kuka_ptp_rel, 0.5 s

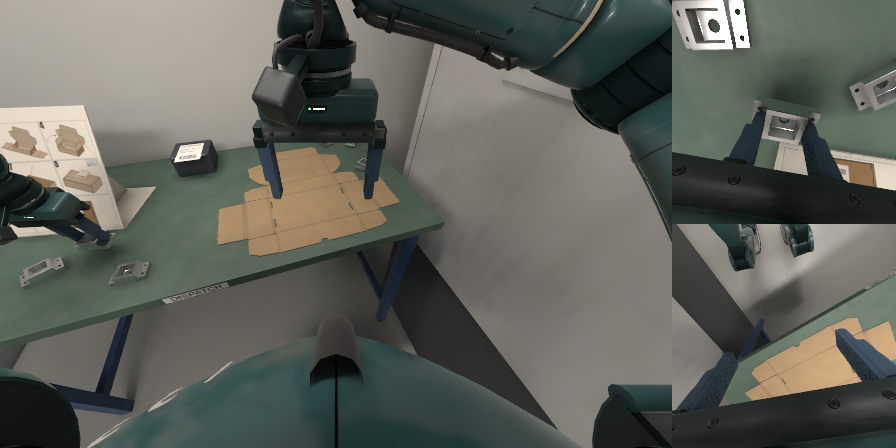R joints 110 12 -78 98 -68 103 -89, 351 18 266, 0 0 -100, 0 100 0, 110. L joints -38 106 19 82 106 -62 1, 444 558 63, 18 0 -98, -6 100 -1, 41. Torso joints 336. Base. Head 0 46. Camera 110 0 446, 70 0 -72, 0 -100 0

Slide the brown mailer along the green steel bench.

R: PTP_REL {A1 0.03, A2 -0.02, A3 0.01, A4 0.04, A5 0.02, A6 -0.01, A7 0.06}
L: PTP_REL {A1 -6.63, A2 0.77, A3 0.58, A4 -1.83, A5 1.90, A6 5.52, A7 -1.74}
L: GRIP(31.6)
